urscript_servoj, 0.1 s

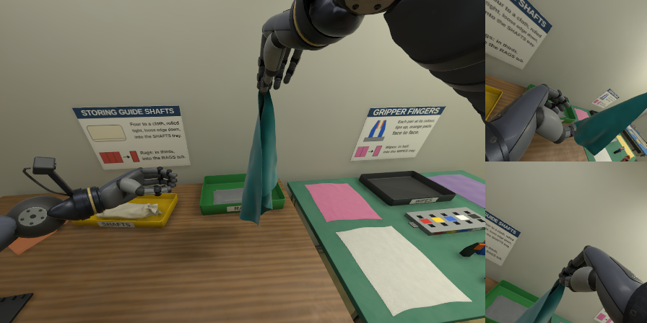R joints 124 29 -66 109 63 -94 71, 486 -40 1362, 56 14 -82, 81 9 57, 0, tips 14 40 126, 20 49 125, 4 50 126, -12 47 122, -28 49 109. L joints 33 88 -32 129 125 -12 48, 470 189 1135, 10 -98 -17, -99 -10 0, 35, tips 15 -22 124, 21 -72 125, 4 -72 125, -13 -72 122, -28 -74 109. Torso joints 653. Base. Head 0 30. Camera 141 0 1390, 86 0 -50, 0 -100 0
servoj([2.1613, 0.5142, -1.1505, 1.9106, 1.1003, -1.6352, 1.2397]) # right
rq_move(255) # right
set_thumb([0.014, 0.040, 0.126]) # right
set_index([0.020, 0.049, 0.125]) # right
set_middle([0.004, 0.050, 0.126]) # right
set_ring([-0.012, 0.047, 0.122]) # right
set_little([-0.028, 0.049, 0.109]) # right
servoj([0.5690, 1.5443, -0.5528, 2.2511, 2.1870, -0.2052, 0.8370]) # left
rq_move(162) # left
set_thumb([0.015, -0.022, 0.124]) # left
set_index([0.021, -0.072, 0.125]) # left
set_middle([0.004, -0.072, 0.125]) # left
set_ring([-0.013, -0.072, 0.122]) # left
set_little([-0.028, -0.074, 0.109]) # left
set_torso([0.653])
set_base([0.000, 0.000, 0.0000])
set_head([0.0016, 0.5261])

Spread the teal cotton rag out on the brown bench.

set_thumb([0.017, 0.059, 0.119]) # right
set_index([0.020, 0.040, 0.122]) # right
set_middle([0.005, 0.044, 0.123]) # right
servoj([0.5688, 1.5445, -0.5527, 2.2511, 2.1882, -0.2051, 0.8358]) # left
rq_move(161) # left
set_thumb([0.015, -0.023, 0.124]) # left
set_base([0.000, 0.000, -0.0005])
